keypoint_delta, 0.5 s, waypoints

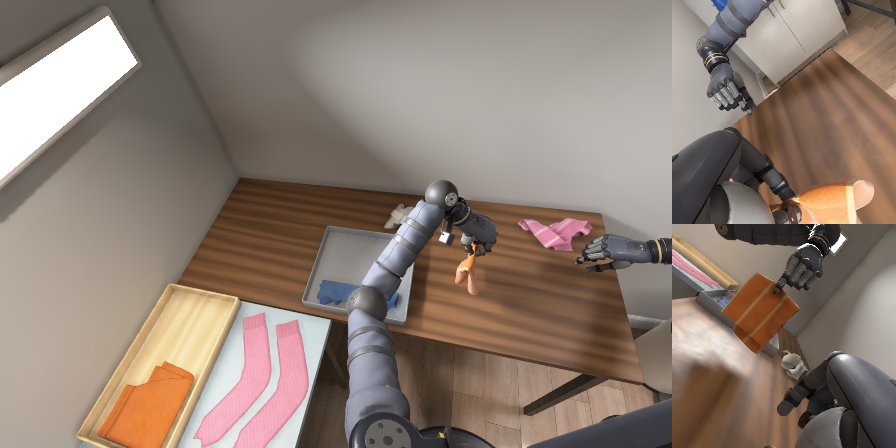R 576 879 472, -51 85 15, -82 -53 23, 17, tips 15 25 124, 15 69 126, 7 44 75, -10 40 66, -22 39 60. L 266 786 482, 1 100 0, -97 1 24, 0, tips 16 -40 123, 17 -55 124, 7 -45 62, -10 -43 56, -22 -41 51. Base. Camera 972, -11 78 61, 99 14 0

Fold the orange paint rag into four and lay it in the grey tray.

R500500500496498501504503499t500500500i500500500m500500500r500500500l500500499 L411485532479498506479502506t503474488i505525487m500500501r500500500l501500500 B500500500
